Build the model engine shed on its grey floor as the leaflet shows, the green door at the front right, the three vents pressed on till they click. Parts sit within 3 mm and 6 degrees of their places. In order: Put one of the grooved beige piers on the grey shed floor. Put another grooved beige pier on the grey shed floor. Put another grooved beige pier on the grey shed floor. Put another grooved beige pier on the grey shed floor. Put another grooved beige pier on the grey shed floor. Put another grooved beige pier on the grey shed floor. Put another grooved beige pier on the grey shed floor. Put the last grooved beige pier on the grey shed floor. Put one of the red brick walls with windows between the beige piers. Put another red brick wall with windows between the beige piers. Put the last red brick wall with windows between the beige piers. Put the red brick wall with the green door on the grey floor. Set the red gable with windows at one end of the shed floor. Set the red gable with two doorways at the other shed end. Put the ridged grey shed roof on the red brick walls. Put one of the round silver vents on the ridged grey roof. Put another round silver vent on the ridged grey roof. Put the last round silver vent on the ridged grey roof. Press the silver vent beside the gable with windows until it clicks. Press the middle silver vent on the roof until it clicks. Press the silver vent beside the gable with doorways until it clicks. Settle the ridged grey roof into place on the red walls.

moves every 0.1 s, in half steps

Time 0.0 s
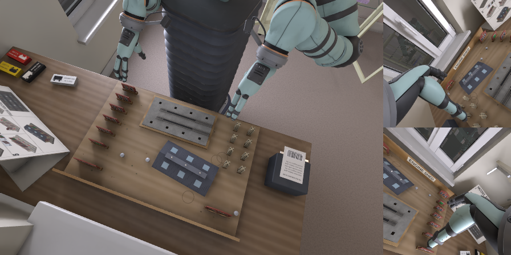C566 R459621352500600500446500416080t513490603i518589604m503590605e466618433 L532606315500600500554500584081t513510603i518411604m503410605e606599354

R499498502 L499496504
Lm500501500
Li498500500m500516499
R499496504 Li497500500m500537488
Li496500500m501547468
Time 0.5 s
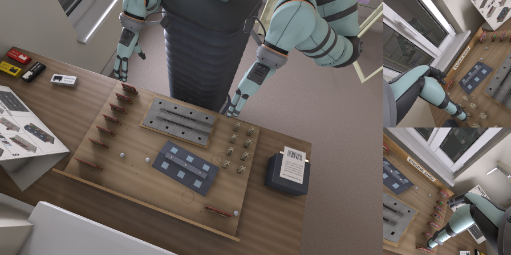C566 R458621352500600500446500416080t513490603i518589604m503590605e466618433 L532606316500600500554499584074t513510603i516411604m503437600e606599354

Li497500500m502536463
Li498500500m501517472
hold
Lm500502494
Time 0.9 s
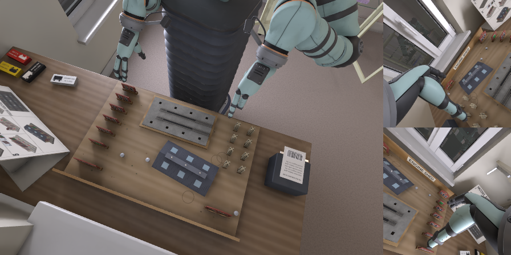C566 R458621352500600500446500416080t513490603i518589604m503590605e466618433 L532606316500600500554499584061t513510603i513411604m505463566e606599354

Lm500500496
Re491500501
Re478500501
hold
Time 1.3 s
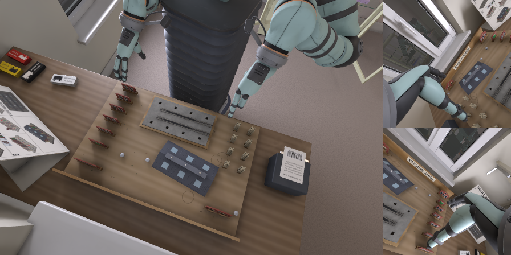C566 R458621352500600500446500416080t513490603i518589604m503590605e464618433 L532606316500600500554499584061t513511603i513411604m505463563e606599354

hold
hold
hold
B495500508
B484501524
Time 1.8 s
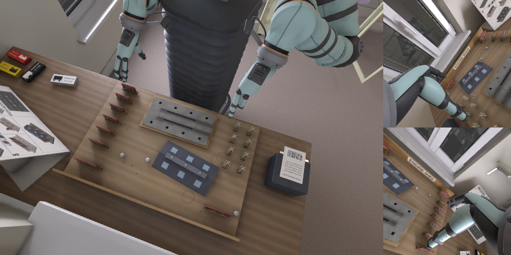C566 R459621352500600501447501415080t513490603i518589604m503590605e464618433 L533606316500600501553499585061t513511603i513411604m505463563e607599355

B472502541
B464502553
B462501556
L504496508 B465501551
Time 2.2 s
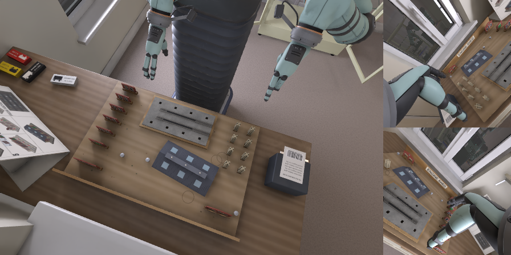C566 R481620357500600500460500408080t513490603i518589604m503590605e473618437 L559605332500600500540500592061t513511603i513411604m505463563e625599381

B474502538
B487501520
hold
hold
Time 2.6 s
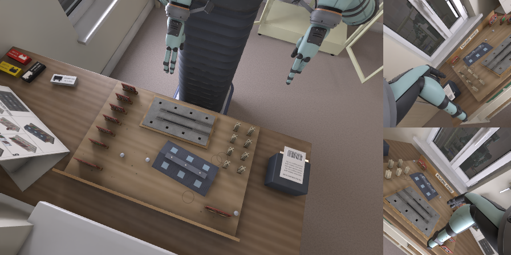C566 R490620360500600500467500406080t513490603i518589604m503590605e476618439 L571605341500600500533500594061t513511603i513411604m505463563e632599394

hold
hold
hold
hold
